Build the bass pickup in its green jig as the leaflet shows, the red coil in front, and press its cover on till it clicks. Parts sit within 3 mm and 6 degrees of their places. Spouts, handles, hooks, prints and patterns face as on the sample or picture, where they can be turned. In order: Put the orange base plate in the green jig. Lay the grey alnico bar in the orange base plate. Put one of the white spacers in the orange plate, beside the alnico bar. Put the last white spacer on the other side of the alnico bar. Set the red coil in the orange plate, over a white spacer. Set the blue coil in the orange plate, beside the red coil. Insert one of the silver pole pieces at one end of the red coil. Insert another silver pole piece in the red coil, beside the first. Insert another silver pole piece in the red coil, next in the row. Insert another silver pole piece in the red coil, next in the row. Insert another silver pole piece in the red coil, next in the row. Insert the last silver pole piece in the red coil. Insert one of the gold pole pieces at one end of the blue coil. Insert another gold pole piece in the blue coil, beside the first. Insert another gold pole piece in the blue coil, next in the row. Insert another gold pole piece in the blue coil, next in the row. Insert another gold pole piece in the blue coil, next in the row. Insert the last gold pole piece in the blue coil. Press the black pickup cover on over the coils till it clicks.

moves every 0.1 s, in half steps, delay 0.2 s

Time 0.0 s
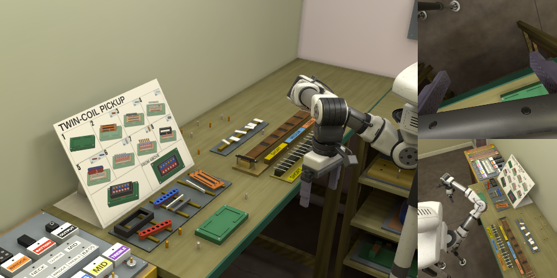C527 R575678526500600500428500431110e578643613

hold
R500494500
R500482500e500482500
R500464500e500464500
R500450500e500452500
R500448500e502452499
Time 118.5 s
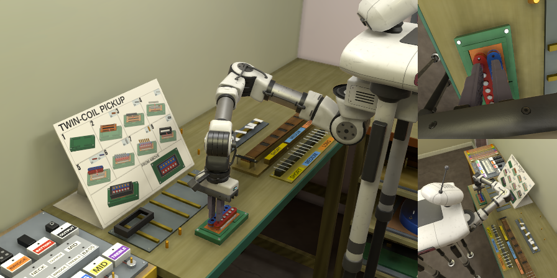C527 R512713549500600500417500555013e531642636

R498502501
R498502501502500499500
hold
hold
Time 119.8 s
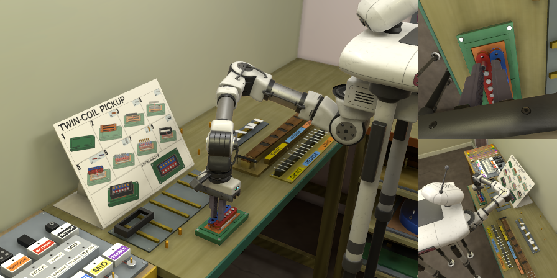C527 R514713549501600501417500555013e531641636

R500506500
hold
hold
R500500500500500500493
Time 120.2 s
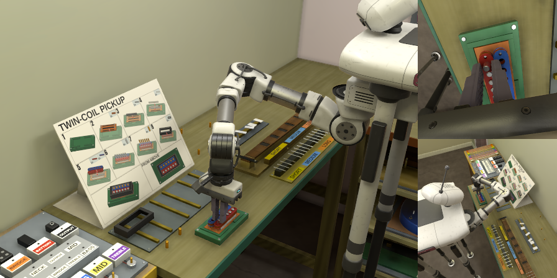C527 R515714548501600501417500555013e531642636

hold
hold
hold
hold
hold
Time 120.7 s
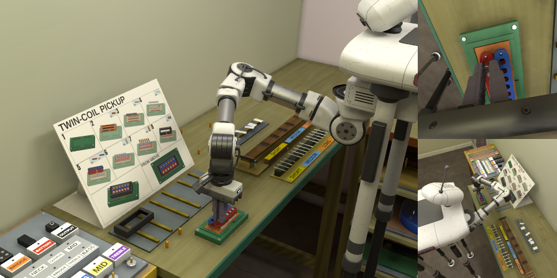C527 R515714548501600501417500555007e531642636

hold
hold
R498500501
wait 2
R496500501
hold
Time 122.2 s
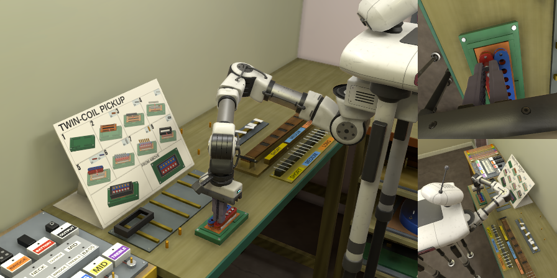C527 R514714548500600501417500555007e530642636

hold
hold
hold
hold
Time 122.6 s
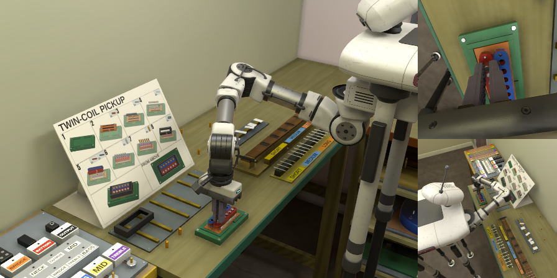C527 R514714548501600501417500555007e530642635

R499500502
R499498502
R500496500
hold
R500500500
R500506500
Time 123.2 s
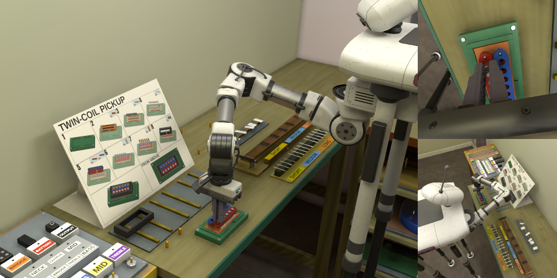C527 R514714548501600501417500555007e531642636

R500508500
R500510500
R498514501
R498520501
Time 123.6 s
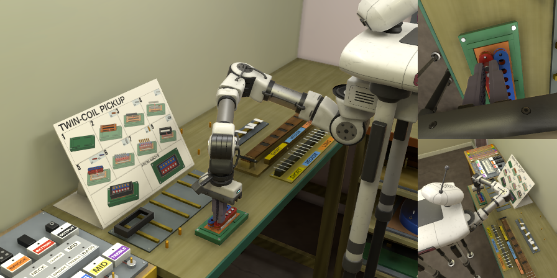C527 R514714548500600501417500555007e530642636

R499522502
R498502501
hold
hold
hold
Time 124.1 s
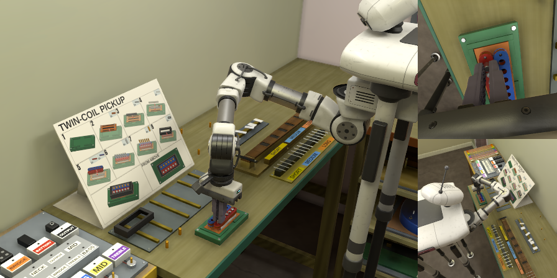C527 R514714548501600501417500555007e530642635

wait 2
R501500502
R501498502
R500496500
R499492498
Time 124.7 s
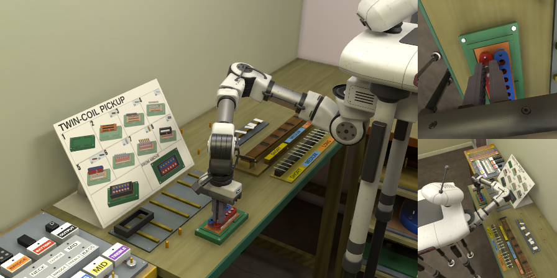C527 R514714548501600501417500555007e530642635

R502490499
hold
R500498500
hold
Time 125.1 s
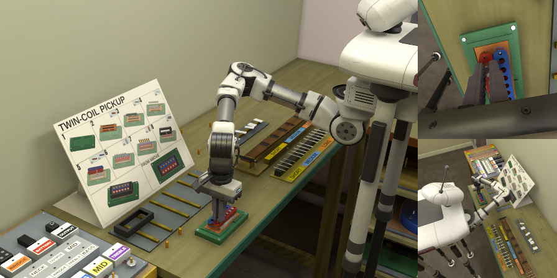C527 R514713548500600501417500555007e531641636

hold
hold
R500504500
R499506498
R499508498
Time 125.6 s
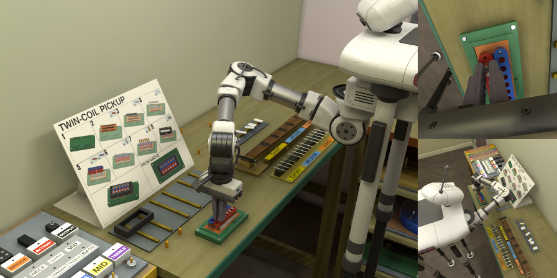C527 R514713548501600501417500555007e531641635

R498508499
R498510501
R500512500
R500518500
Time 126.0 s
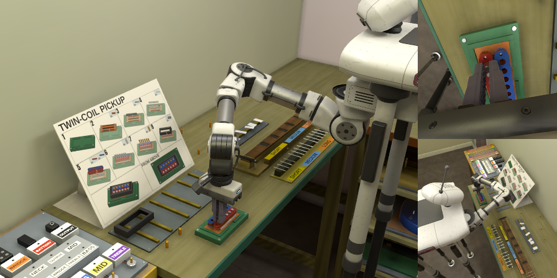C527 R514714548501600501417500555007e530642635

R501522502
R501526502
R499530502
R501530502
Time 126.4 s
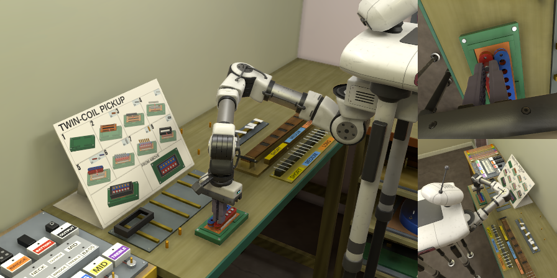C527 R514715548500600501417499555007e530642635

hold
R501526502
hold
hold
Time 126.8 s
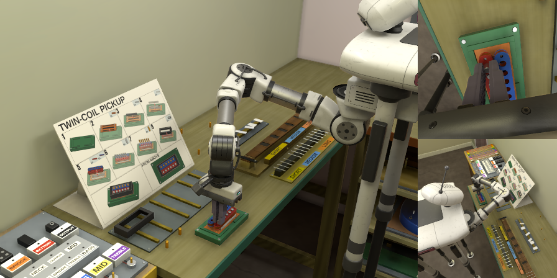C527 R514715548500600501417499555007e530642635

R501526502
R501530502
R501534502
R501536502
R501536502
hold
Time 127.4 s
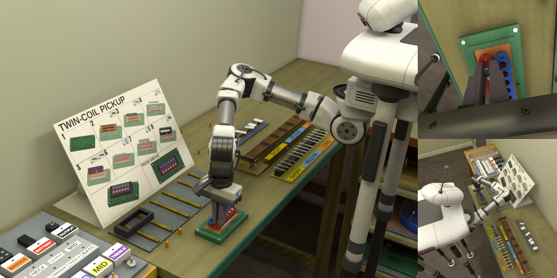C527 R514716548500600501417499555008e530643635

hold
R501518502
R501502502499500498506
R501498502
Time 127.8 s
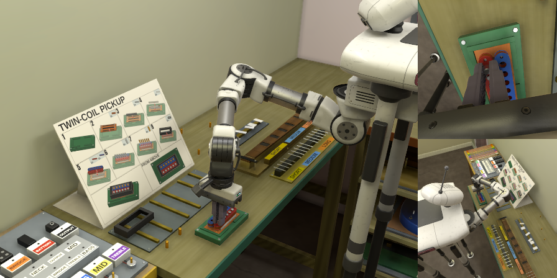C527 R514716548500600501417499555007e530643635

hold
hold
hold
R500496500
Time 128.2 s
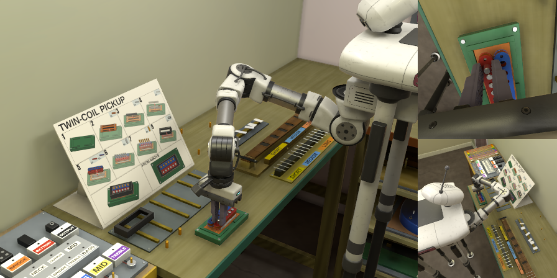C527 R514716548500600501417500555013e530642635

R500488500
R500482500
R499480498
R498486499
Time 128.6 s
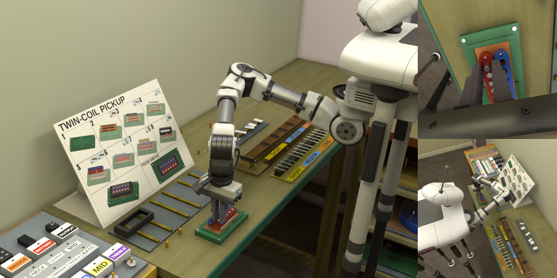C527 R514714548500600501417500555013e530642635

hold
hold
R502502499500500500487
hold
hold
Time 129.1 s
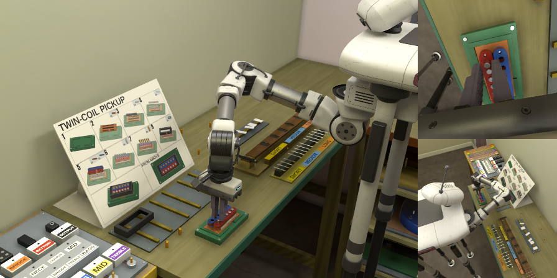C527 R514712548500600501417500555013e531640635

hold
hold
hold
hold
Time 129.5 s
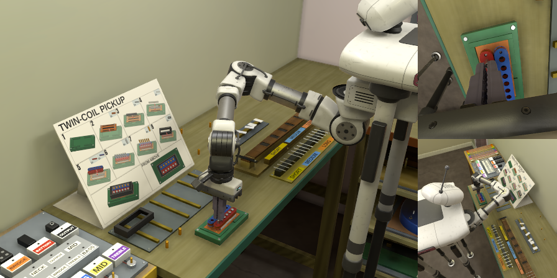C527 R514712548500600501417500555000e531640635

hold
R498504501
R498508501
R500510500
R500510500
R501510502
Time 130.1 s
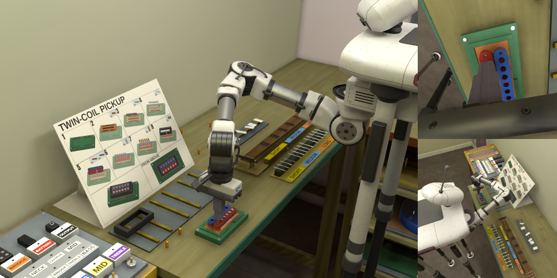C527 R514713548500600501417500555000e531641635

R501516502
R501520502
R501524502
R501528502
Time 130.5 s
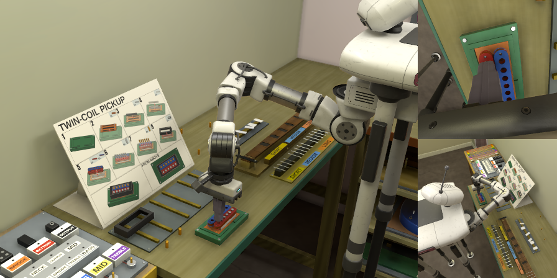C527 R514713548500600501417499555000e531641635

R501532502
R501536502
hold
R501536502
hold
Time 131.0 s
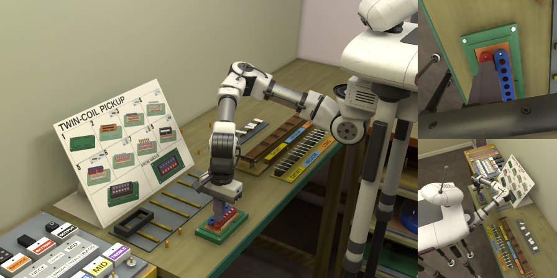C527 R514714548499600501417499555000e530641635

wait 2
R499534502
R499538502
R499540502
R501542502
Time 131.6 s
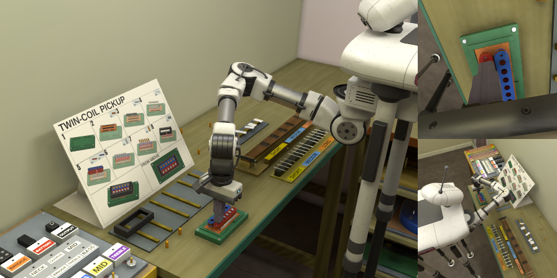C527 R514714548499600501417499555000e530642635

R501540502
hold
hold
R501526502
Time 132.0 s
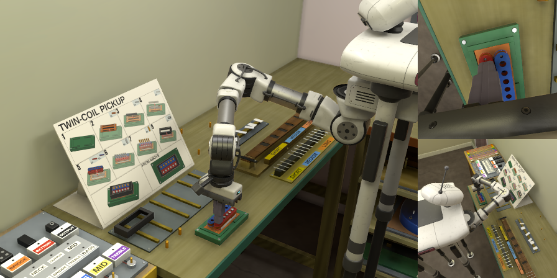C527 R514715548499600501417499555000e530642635

R499512502
R486486502
R469462500499500498521
R439458495
R412476494
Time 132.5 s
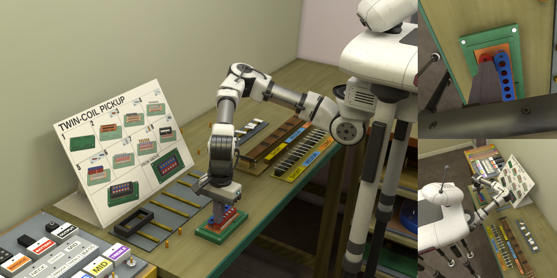C527 R513714548500600501417500555000e530642635

R401500493
R409516493
R435530496
R460540498
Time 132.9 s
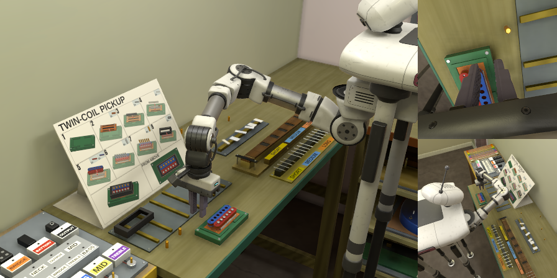C527 R497709547501600501417501555021e529642631

R481536499
R492526500
hold
R500506500
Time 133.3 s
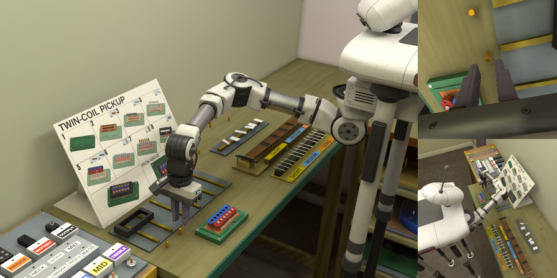C527 R487716546501600501417501555021e527647626

hold
hold
R502510499
R502520499501500502500
R500520500
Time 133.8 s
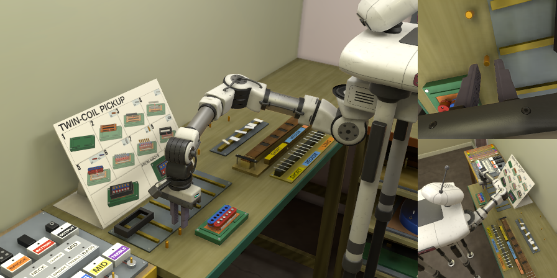C527 R487717546501600501417500555021e526648626

R499514498
hold
R500504500
hold
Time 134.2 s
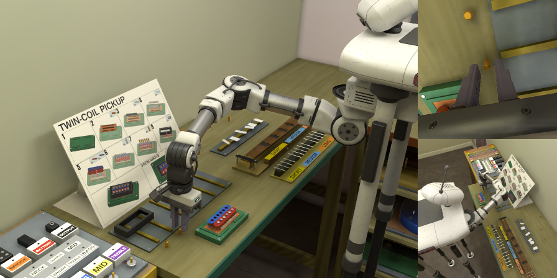C527 R487721546500600501417499555021e526649626

R500500500500500500479
R500500500
hold
hold
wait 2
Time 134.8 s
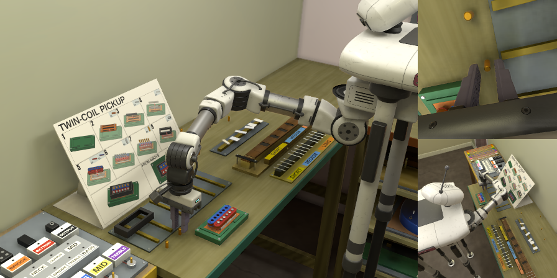C527 R487721546500600501417499555018e526650626

R500494500
R500482500
R505458503
R512434505
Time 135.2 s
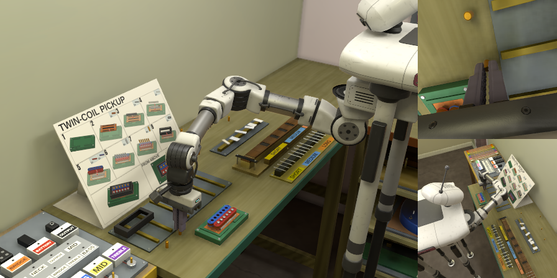C527 R487720546500600501417499555006e526649626

R530426519
R557438535
R577460550
R589480555
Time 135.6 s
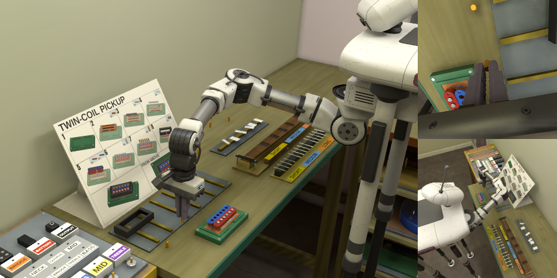C527 R490709548500600501417499555007e528643629

R589496557
R587506554
R574514547499500498500
R559522536
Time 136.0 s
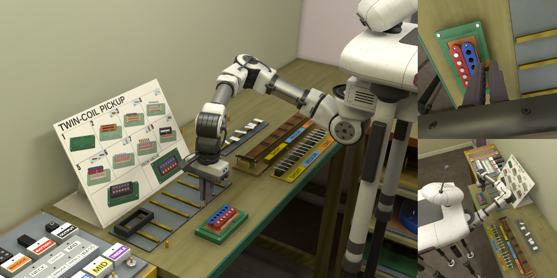C527 R509704560499600501417499555007e537636647

R537526523
R517526510
R505520503
R500512500
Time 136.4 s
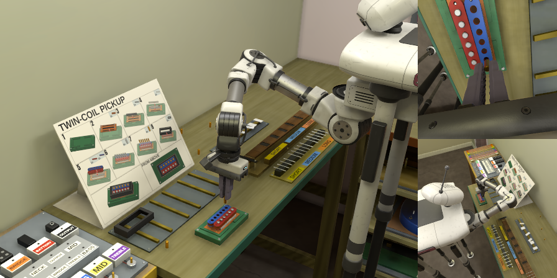C527 R520707566500600500417499555007e541636653

hold
hold
hold
R500502500
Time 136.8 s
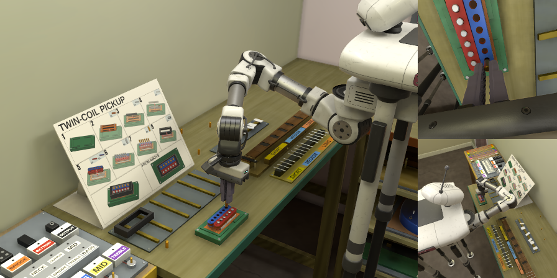C527 R520710567500600501417500555007e540638653

R499504498
R499506498
R500508500
R500512500
R500512500
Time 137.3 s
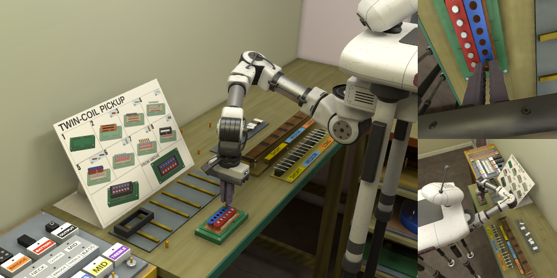C527 R520711566500600501417500555007e540638653

R500514500
R500518500
R500522500
R500524500
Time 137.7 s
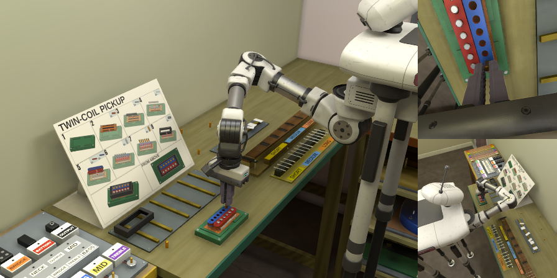C527 R520712566500600500417499555007e540638653

R498528501
R498530501
R500534500
R500534500
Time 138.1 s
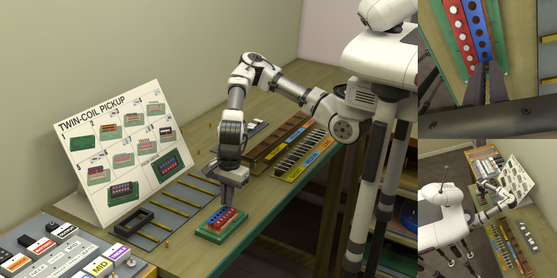C527 R520714566500600501417499555007e539639653

R500534500
R500532500
hold
hold
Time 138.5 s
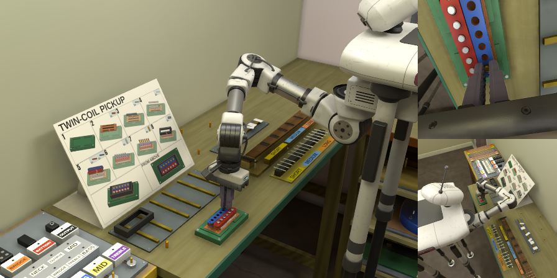C527 R520716566499600501417499555007e539640653

hold
R501512502
R501504502502500499510
R501502502502500499505
R500502500
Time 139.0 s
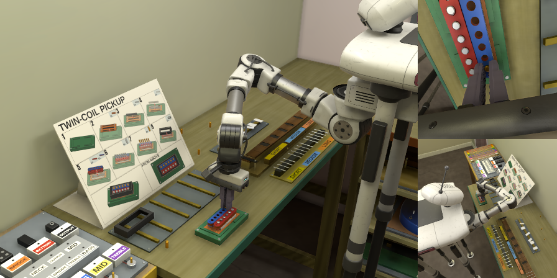C527 R520716566500600500417499555007e539640653

hold
hold
hold
R500498500
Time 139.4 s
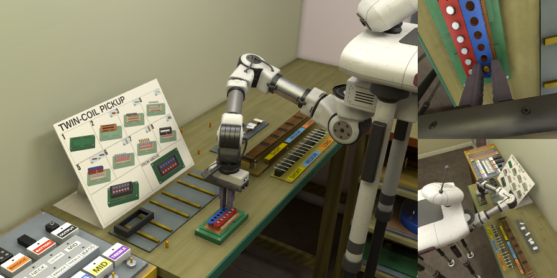C527 R520716566500600501417499555012e539640652

R500488500
R495476497
R476468481
R454468460500500500509
R435478443
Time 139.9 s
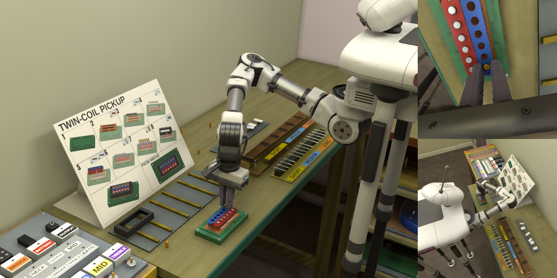C527 R519713566500600501417499555012e539638651

R425488435
R420496432
R420498430498500501500
R420502430
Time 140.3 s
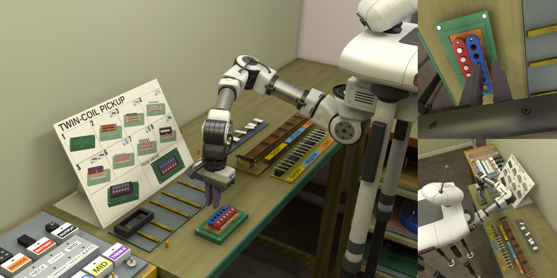C527 R506708554500600501417499555021e532640637

R420504430
R423512435
R431520442
R449530456
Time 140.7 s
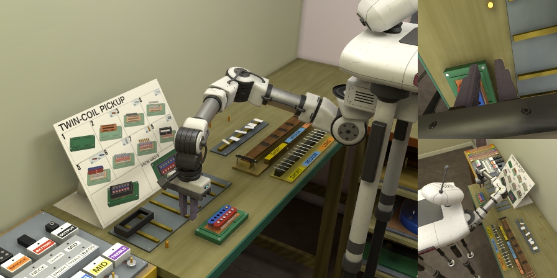C527 R491709542501600501417500555021e527643624

R466536472
R482534486
R493524496
R499514498
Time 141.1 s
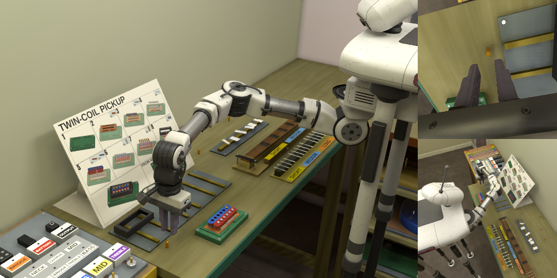C527 R480715532500600501417500555021e524650609

hold
hold
hold
R501510502
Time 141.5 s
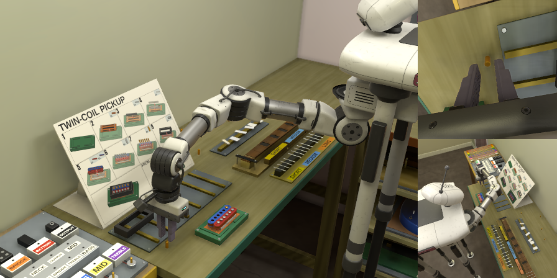C527 R479717531500600501417500555021e524651609

R501520502
R500522500
R500514500
R500506500
hold
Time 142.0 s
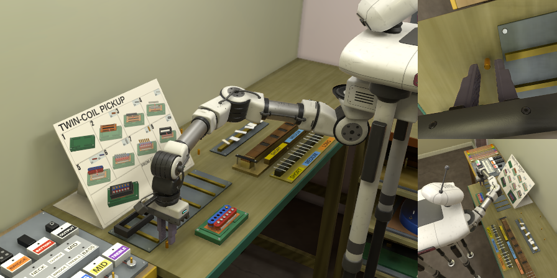C527 R479720532500600501417500555021e524652609

R500500500500500500479
hold
hold
hold
hold
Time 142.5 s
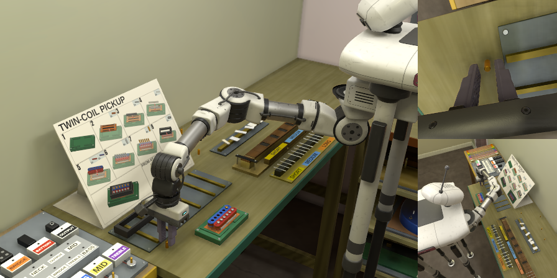C527 R479721532500600501417500555021e524652609

hold
R500498500
R500486500
R500470500
